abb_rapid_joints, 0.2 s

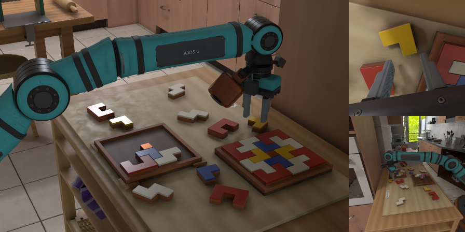R joints -8 42 45 0 93 143, 1034 141 62, 0 -1 -100, 71 -70 0, 41. Camera 639 -1027 704, 13 87 -47, 99 -15 0
MoveAbsJ [-8.3,42.3,44.7,-0.3,92.8,142.9], vmax, fine, tool0;
g_MoveTo 41.4;

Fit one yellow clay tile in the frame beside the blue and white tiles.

MoveAbsJ [-8.4,44.2,41.6,0.0,93.5,141.8], vmax, fine, tool0;
